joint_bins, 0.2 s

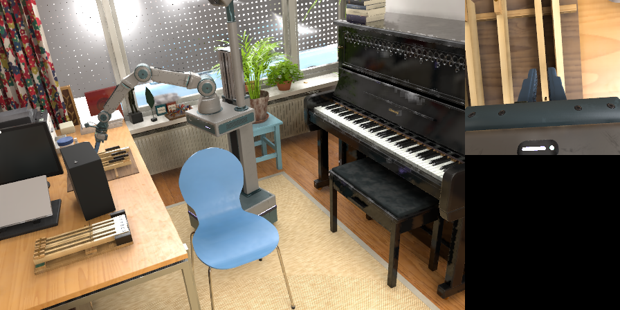R joints 27 63 3 72 7 19 -16, 728 -301 70, 44 -13 -89, -27 -96 0, 16. Torso joints 542. Base. Camera 1318 2066 1039, -50 -75 -44, -79 60 -12

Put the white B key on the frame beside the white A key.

129 134 129 125 128 124 127 38 128 128 128 128
